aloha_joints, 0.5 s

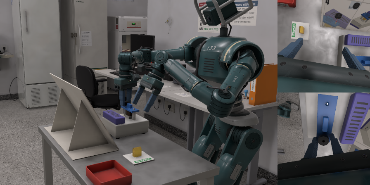R joints 85 12 -83 75 -97 95 -62, 512 -17 131, 0 -1 -100, 82 57 0, 33. L joints 58 42 -48 117 -131 105 62, 497 204 175, 47 6 -88, 14 -99 1, 110. Torso joints 427. Base. Camera 820 1393 503, -25 -94 -22, -97 25 1
[1.020, 0.732, -0.844, 2.049, -2.286, 1.831, 1.085, 1.00, 1.484, 0.206, -1.447, 1.310, -1.687, 1.653, -1.082, 0.30, 0.427, 0.000, 0.000, 0.000]

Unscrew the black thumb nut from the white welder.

[1.020, 0.733, -0.844, 2.049, -2.286, 1.830, 1.085, 1.00, 1.463, 0.206, -1.417, 1.315, -1.716, 1.670, 0.003, 0.18, 0.427, 0.000, 0.000, 0.000]
